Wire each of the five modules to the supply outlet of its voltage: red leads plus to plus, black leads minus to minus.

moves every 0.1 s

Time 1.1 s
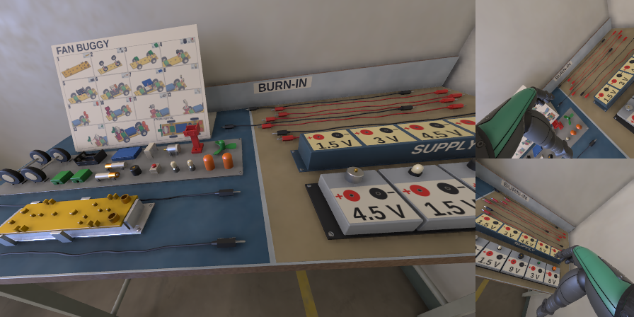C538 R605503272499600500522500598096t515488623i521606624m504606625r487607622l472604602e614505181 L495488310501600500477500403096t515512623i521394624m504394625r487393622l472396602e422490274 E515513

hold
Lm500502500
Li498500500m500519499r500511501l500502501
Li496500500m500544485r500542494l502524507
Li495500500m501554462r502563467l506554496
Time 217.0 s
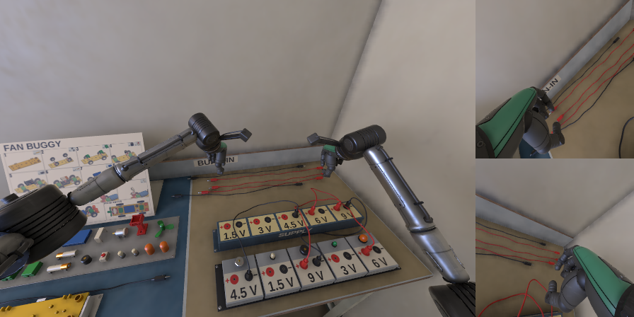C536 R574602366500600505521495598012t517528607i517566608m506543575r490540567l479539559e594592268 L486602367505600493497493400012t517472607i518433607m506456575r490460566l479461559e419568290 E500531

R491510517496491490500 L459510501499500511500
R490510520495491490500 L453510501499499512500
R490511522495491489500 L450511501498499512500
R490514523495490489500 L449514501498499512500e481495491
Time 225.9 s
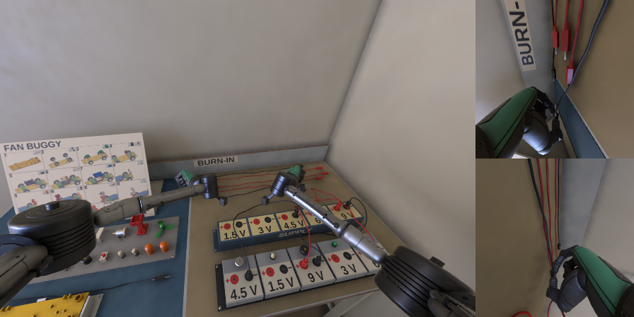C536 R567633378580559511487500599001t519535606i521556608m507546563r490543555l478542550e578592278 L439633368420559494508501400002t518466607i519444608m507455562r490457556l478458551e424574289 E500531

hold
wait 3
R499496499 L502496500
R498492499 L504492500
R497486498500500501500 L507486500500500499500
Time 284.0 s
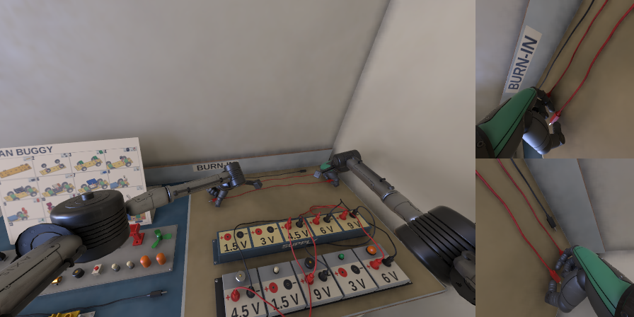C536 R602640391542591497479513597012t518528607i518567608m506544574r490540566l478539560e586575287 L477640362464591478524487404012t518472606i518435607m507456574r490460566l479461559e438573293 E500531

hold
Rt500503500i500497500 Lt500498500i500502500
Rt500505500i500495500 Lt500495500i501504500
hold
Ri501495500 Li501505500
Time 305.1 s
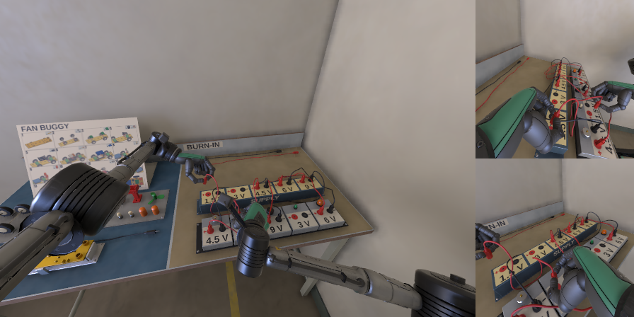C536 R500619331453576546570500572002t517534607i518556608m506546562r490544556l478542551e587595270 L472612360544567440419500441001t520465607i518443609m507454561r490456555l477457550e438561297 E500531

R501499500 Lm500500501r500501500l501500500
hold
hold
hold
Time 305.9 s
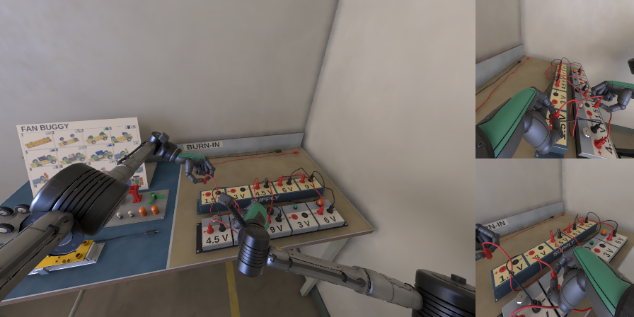C536 R501619331453576546570500572002t517534607i518556608m506546562r490544556l478542551e588595270 L472612360544567440419500441001t519465606i518443608m507454562r490457555l478458550e438561297 E500531

hold
hold
R500501500 L501503501500497500500e482523491
R500503500 L501507500500494500500e471538483
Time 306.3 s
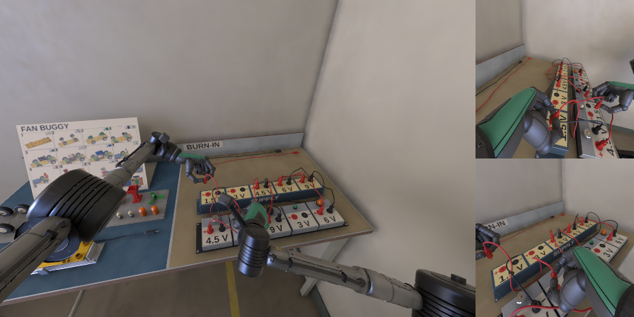C536 R500620331453576546570500572002t517534607i518556608m506546562r490544556l478542551e587595270 L472613360545567441420500439001t519465606i518443608m507454562r490457555l478458550e436564296 E500531

R499505500 L500510498499491499500t500486492i503514491r500500501l500501501e471540479
R499506500 L500510500500488499500t500485492e476533478
R500507499 L500512500500486499500t500487493i503513492l500500501e479530478
R500507499 L500512500500487499500t500486492i503514491
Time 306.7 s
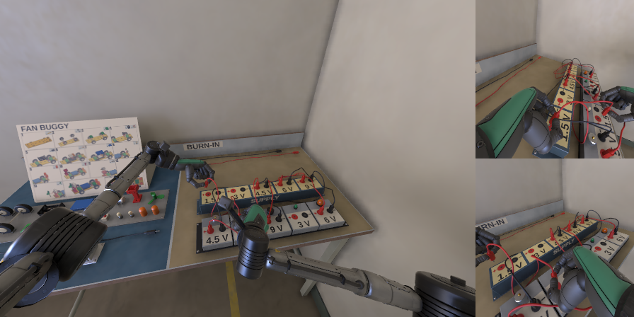C536 R501622331453576546570500572002t517534607i518556608m506546562r490544556l478542551e587596269 L472617360554567449432500427002t518465606i518443608m507454562r490457556l478458551e426578287 E500531

R500505499 L500509499500490499500t500485491
R500503500 L500505500500494500500t501487493i503513492
R500501500 Lt501487493
hold
hold
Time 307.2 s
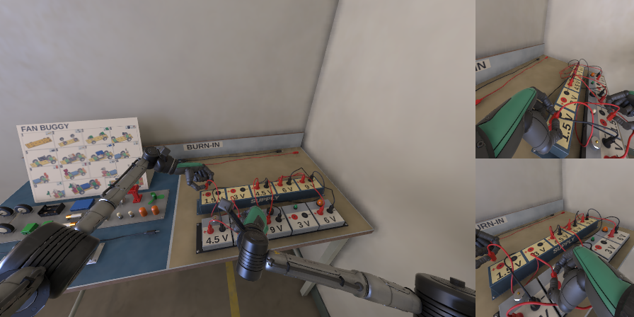C536 R500624331453576546570500572002t517534607i518556608m506546562r490544556l478542551e587596269 L472619361558566453437500422002t518465606i518443609m507454562r490457556l478458551e422583283 E500531

hold
hold
hold
R500500499
hold
Rt502515492i503487492
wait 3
R500500500500499501500 L501500499
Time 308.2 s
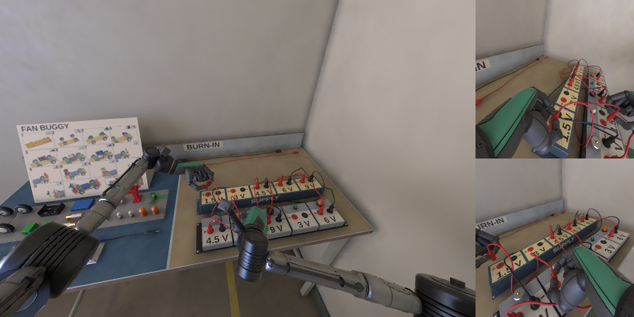C536 R500624331453576546570500572002t517534607i518556608m506546562r490544556l478542551e587596269 L472619361558566453437500422002t518465606i518443609m507454562r490457556l478458551e423583283 E500531

R501502501503499502500 L504503495500500499500
R502505500505500502500 L507506492
R502506499504500501500e504500497 L506507494500500499500
R501505500502500501500e503499500 L503505498
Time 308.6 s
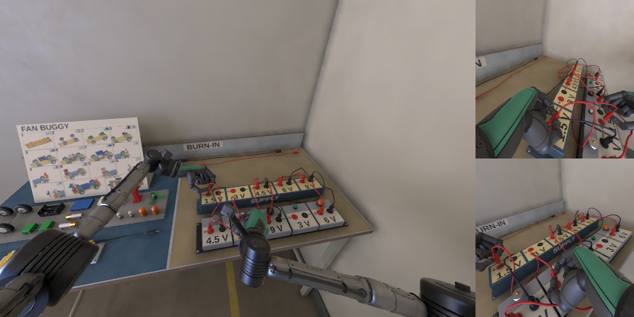C536 R501625331451572549569498572002t517534607i518556608m506546562r490544556l478542551e589596267 L474621359559566453437501422002t518465606i518443609m507454562r490457556l478458551e422586281 E500531

R500504500 L501505500
R500504500 L500504500
R500503500 L499503500
R500503500 L499502500501500500500
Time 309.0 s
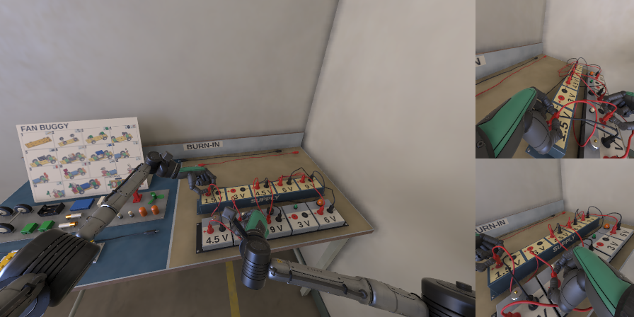C536 R501627331451572549569498572002t517534607i518556608m506546562r490544556l478542551e589596267 L474622359559566453437501422002t518465606i518443609m507454562r490457556l478458551e423586281 E500531

L499501500502500502500
L498500501503500503500
Rt503517490i504484490 L497500502503500504500
Rt503520488i504482488 L497500503504500505500
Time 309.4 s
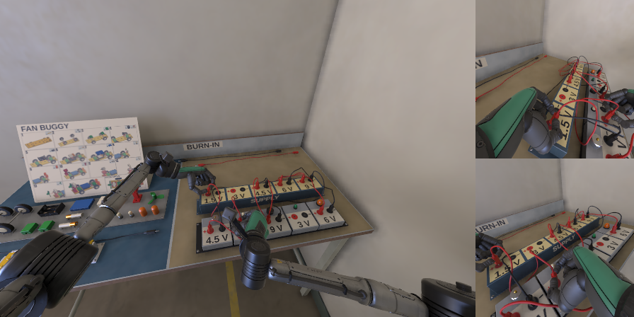C536 R501627332451572549569498572002t517534607i518556608m506546562r490544556l478542551e589596267 L473623359557569455437501422002t518465606i518443609m507454562r490457556l478458551e422586281 E500531

Rt504522486i505480486 L497500503504500505500
Rt504525483i505478483 L497501502504500504500
Rt505527481i506476481
Rt505528480i506475480
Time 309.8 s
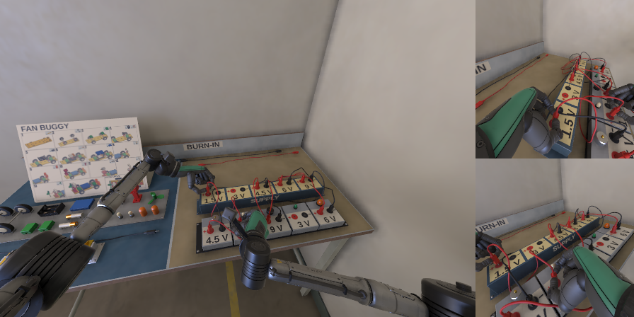C536 R501627331451572549569498572002t517534607i519556608m506546562r490544556l478542551e589596267 L472623360552575459437502422002t518465606i518443609m507454562r490457556l478458551e420586280 E500531

Lt501484491i503516489
Rt505528479 Lt501482489i504518487
Lt502479487i504520485
Lt502477485i504522483
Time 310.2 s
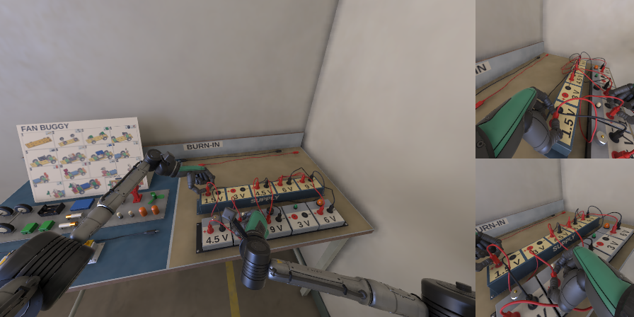C536 R501627331451572549569498572001t517535607i519557608m506546562r490544556l478542551e589596267 L472623360552574459437502422001t518465606i519443609m507454562r490457556l478458551e420586280 E500531

Lt504474481i506525479
R500501500 L499501500499500498500
R500502500t505528479i506474479 L499502501499500495500
R500504500 L499504500t503474481
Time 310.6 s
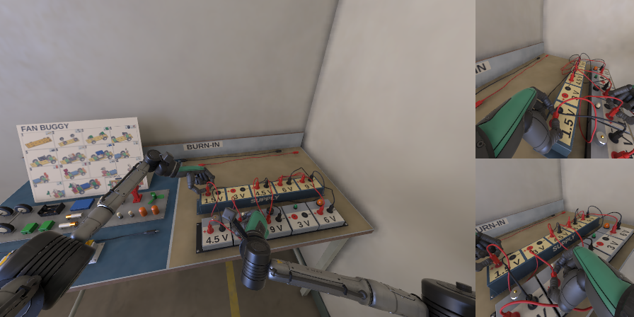C536 R501627331451572549569498572001t517535607i519557609m506546562r490544556l478542551e589596267 L472623360555573458437503422001t518465606i519443609m507454562r490457556l478458551e421586280 E500531

R499506500500500499500 L499506500
R499507500 L499507499500500499500
R499507500 L499508500
R500509500500500499500 L500509499
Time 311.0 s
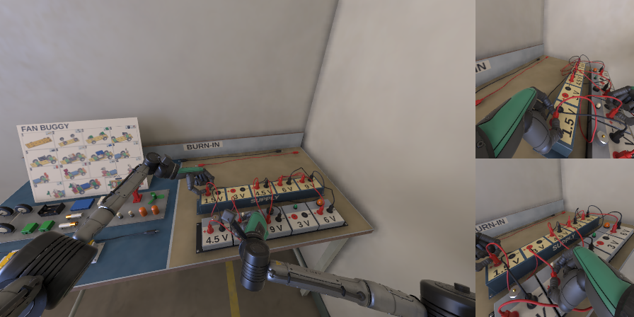C536 R501629332451572550569497572001t517535607i519557608m506546562r490544556l478542551e589597267 L472624361557571459437505422001t518465606i518443608m507454562r490457556l478458551e422586281 E500531

R499510500 L500510499500500500500
R499511500500500499500 L500512499
R499510501 L499513499500500500500
R499509500 L500511499
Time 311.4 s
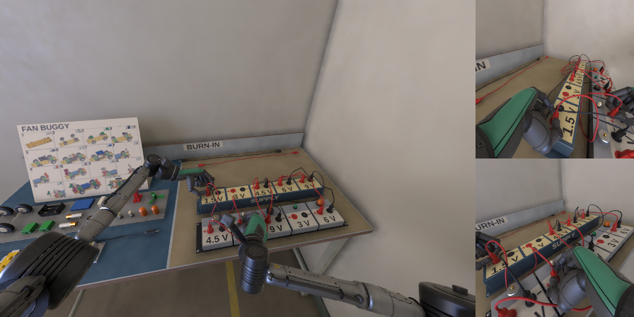C536 R501631332452572550569496572001t519535607i519557609m506546562r490544556l478542551e588597267 L472626361557571459437506422001t519465606i519443608m507454562r490457556l478458551e422587281 E500531

R499508500500500500500 L499511499
R499509500 L500511499499500500500
hold
hold
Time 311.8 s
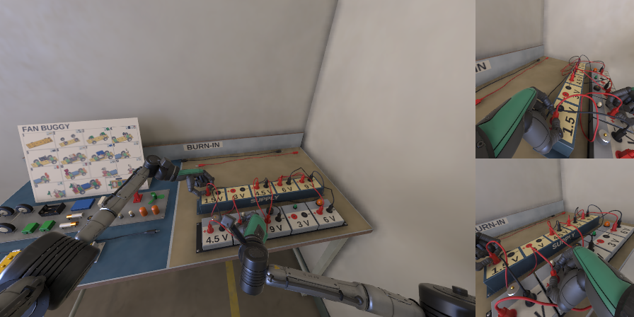C536 R501631332452571551569495572001t519536606i519558609m506546562r490544556l478542551e588598267 L472626361558571460437507422001t519465606i519443608m507454562r490457556l478458551e422587281 E500531

R499504501 L500505499
R500500501 L500500499
R499499501 L500499499
hold
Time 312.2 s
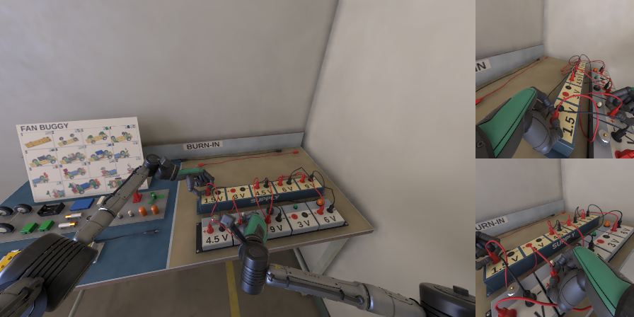C536 R501630331452572550569496572001t519536607i519557609m506546562r490544556l478542551e589597266 L472626360557571459437506422001t519465607i518443608m507454562r490457556l478458551e422587279 E500531

hold
Rt503527480m500499501 Lt502479486i505520486
Rt501520487i504480485m500499503r500498502l500499501 L500500499t501492496i502508496
Rt499505495i501495494m500499506r500499503l501498504 Lt500501500i500499500
Rt499494501i499507498m500498508r500498508l501498505 L500499499t500502500
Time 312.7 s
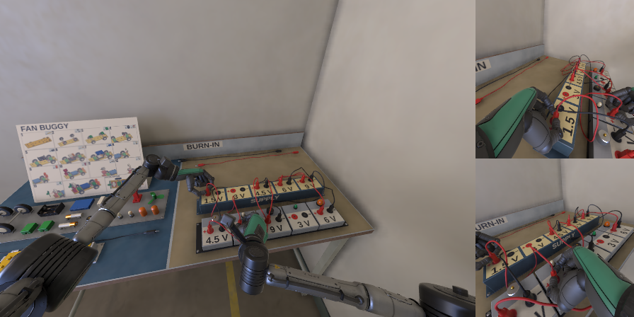C536 R501630331452572550569496572001t519535606i519558609m506544566r490542558l478541552e588597266 L472626360557571459437506422002t519465607i519443609m507454562r490457556l478458551e422587280 E500531

R500498500t499492500i499509499m500499508r500498507 Lt500502500i499498500
Rt499491501i499509500m500499504 L500499500t500503500i500498500
Rt499496500i499504500m500500502r500499503l500500502 L500499500t500505500i499494499m500501502r500501501l500501501
Rm500501502 Lt499505500i499492499m500502506r500500503l500500503
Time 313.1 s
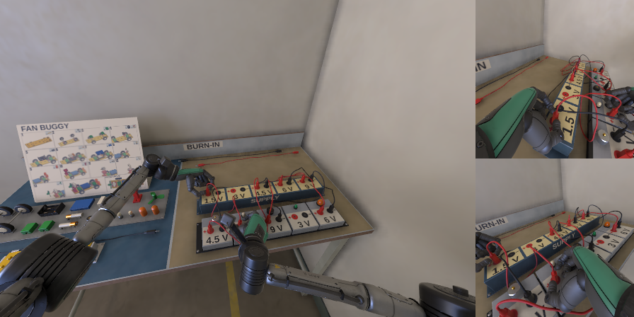C536 R501630331452572550569496572013t517527606i517567607m507543573r490540565l478540556e589597266 L472625360557571459437506422007t519469607i518439608m507455563r490457556l478458551e422587280 E500531

Rt500501500i500499500r500500501l500500502 Li499495500m500502507r500501504l501501504
Li500498500m499501507r500503505l501502506
Rl500500501 Lm499500506r500502506
R499499500e497507491 Ll500500502
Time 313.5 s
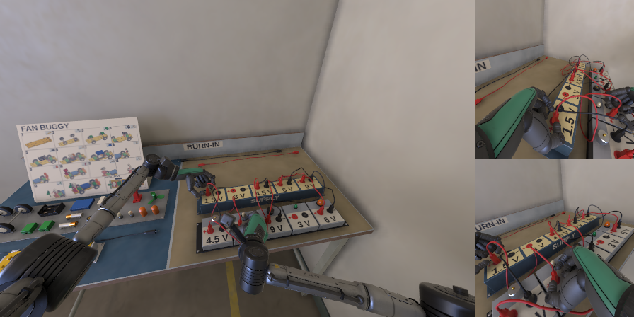C536 R501630331452572550569496572012t517528606i517566607m507544574r490540566l478540558e589597266 L472625360557571459437506422012t518472607i517433608m506457572r490460563l478461557e422587280 E500531

Re492517479 Lr500500502l501500502
Rl501499501e489523470 Li500501500r500500502
Re486523467 Lm500500501
Re484521466
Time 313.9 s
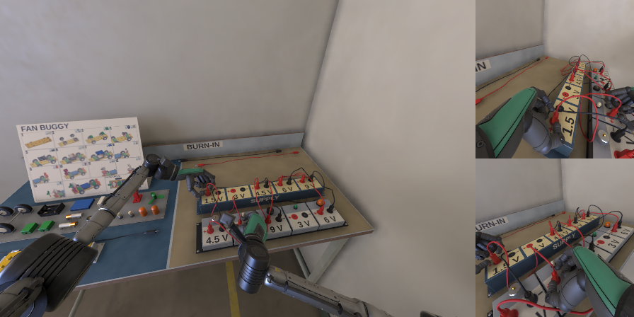C536 R500630331452572550569496572012t517528606i517566607m507544574r490540566l479539559e585605256 L472625360557571459437506422012t518472607i518434608m506457574r490460566l479461559e422587280 E500531

Re481520465
Re478519465
Re475516465
R500500500501500499500e477512470
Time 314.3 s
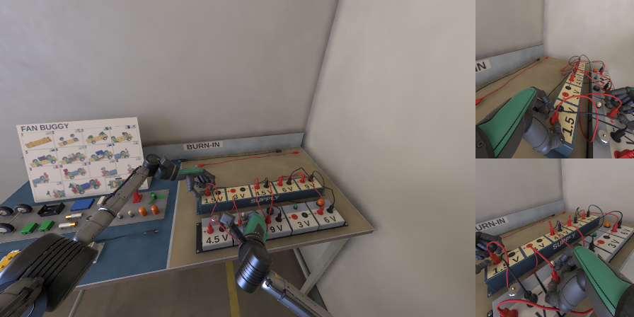C536 R501630331452572550569496572012t517528606i517566607m507544574r490540566l479539559e576613241 L472625360557571459437506422012t518472607i518434608m506457574r490460566l479461559e422587280 E500531

Re486506482
hold
hold
R503495497 L497494502
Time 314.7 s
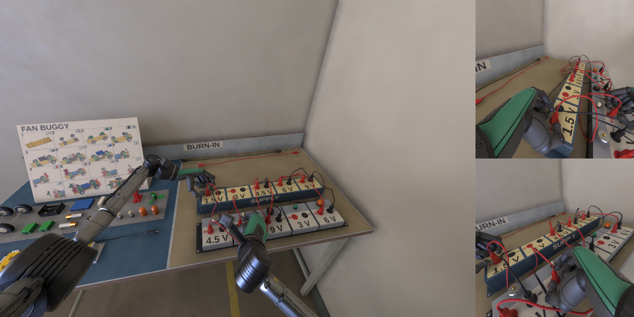C536 R501630332452572550569495572012t517528606i517566607m507544574r490540566l479539559e573614237 L472625360557571459437506422012t518472607i518434608m506457574r490460566l479461559e422587280 E500531

R506488495 L494488504
R510483494499498498500 L491483506501498503500
R513480497498496495500 L490481507501497505500
R519476503497493492500 L490477509501495509500
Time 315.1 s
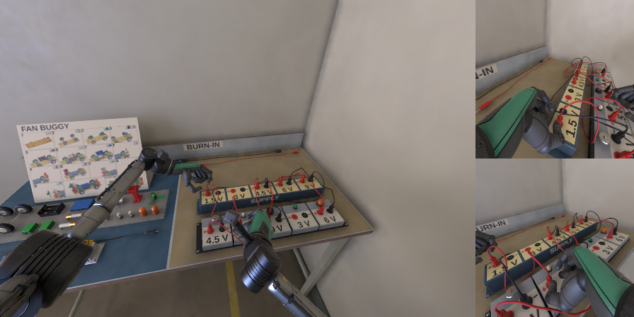C536 R505624330453574548567494574012t517528606i517566607m507544574r490540566l479539559e576613237 L469620363556573461439505421012t518472607i518434608m506457574r490460566l479461559e420585280 E500531

R525472510495491489500 L491474509501493512500
R531472519494489487500e523486529 L493474508502492514500
R534473528494488486500e524482535 L495476506502491515500
R537476535494488486500e523479535 L497479505502491515500e486487501
